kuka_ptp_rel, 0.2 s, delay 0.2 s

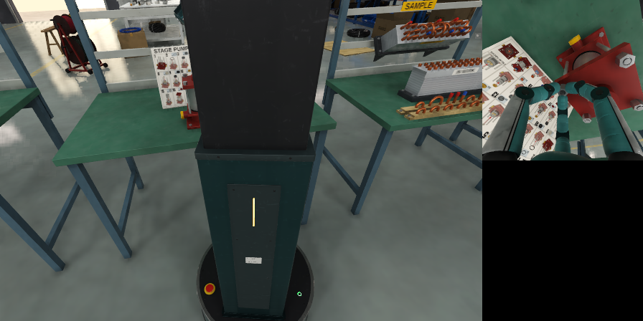R joints -35 31 75 -41 -92 -101, 536 228 994, 13 6 -99, -67 74 -4, 12, tips 0 -14 152, 12 7 151, -13 8 152. Torso joints 824. Base. Camera -544 -9 1328, 78 7 -62, 7 -100 -3

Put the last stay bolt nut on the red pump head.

PTP_REL {A1 2.14, A2 8.49, A3 -16.48, A4 8.38, A5 -6.35, A6 20.96}
GRIP(0.0)
